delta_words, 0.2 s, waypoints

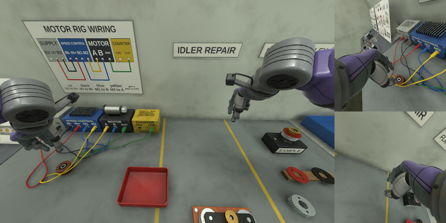R 239 252 322, 0 100 0, 33 0 94, 26, tips 15 26 124, 23 67 125, 6 67 125, -10 40 66. L -371 312 229, 0 100 0, 98 0 -20, 26, tips 15 -26 124, 24 -67 125, 6 -67 125, -10 -40 66. Base. Camera 445, 0 59 80, 100 0 0

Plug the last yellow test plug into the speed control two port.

R right 0 close 1t500500500i500500500m500501500r500500500 L near 2 tipaway 0 open 1t500501500i500500500m500500500r500500499 B500500500
